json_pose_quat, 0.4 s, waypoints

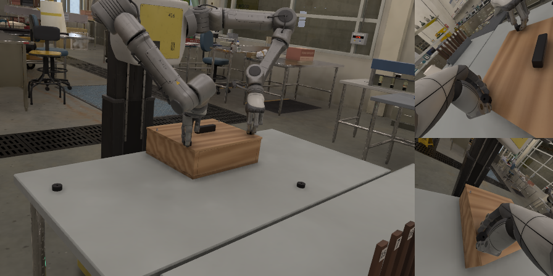R 551 -163 124, -2 0 -100, -80 60 2, 21, tips 15 31 135, 26 65 135, 7 71 136, -10 44 65. L 547 163 125, 3 -1 -100, -80 61 -3, 21, tips 15 -31 134, 25 -68 135, 6 -69 135, -10 -44 65. Base. Camera 1503 -964 529, -70 65 -30, 66 75 10
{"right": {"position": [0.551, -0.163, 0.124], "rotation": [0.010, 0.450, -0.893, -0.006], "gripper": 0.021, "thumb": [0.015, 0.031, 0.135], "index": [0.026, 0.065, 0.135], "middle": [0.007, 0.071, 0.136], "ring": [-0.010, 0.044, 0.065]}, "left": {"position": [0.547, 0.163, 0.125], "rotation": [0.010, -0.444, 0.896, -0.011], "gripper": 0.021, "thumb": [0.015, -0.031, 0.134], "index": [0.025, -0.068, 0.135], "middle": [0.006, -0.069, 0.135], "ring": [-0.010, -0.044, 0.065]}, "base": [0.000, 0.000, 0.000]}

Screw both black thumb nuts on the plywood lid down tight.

{"right": {"position": [0.551, -0.161, 0.124], "rotation": [0.003, 0.015, -1.000, -0.012], "gripper": 0.006, "thumb": [0.016, 0.036, 0.134], "index": [0.026, 0.066, 0.136], "middle": [0.007, 0.066, 0.134]}, "left": {"position": [0.548, 0.165, 0.125], "rotation": [0.000, -0.011, 1.000, -0.015], "gripper": 0.006, "thumb": [0.014, -0.036, 0.133], "index": [0.025, -0.067, 0.135], "middle": [0.007, -0.067, 0.134], "ring": [-0.010, -0.044, 0.066]}, "base": [0.000, 0.000, 0.001]}
